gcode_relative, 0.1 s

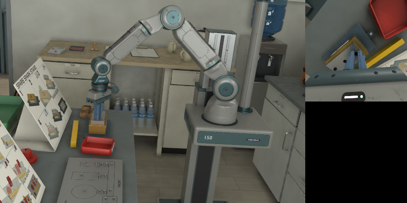R 119 -545 82, 0 -1 -100, 83 -56 1, 9. Base. Camera 1688 -458 734, -94 8 -34, 6 99 9

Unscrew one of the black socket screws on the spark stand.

G91 G1 X0.8 Y0.1 Z1.0 A0.2 B-0.5 C-12.8 S18.5
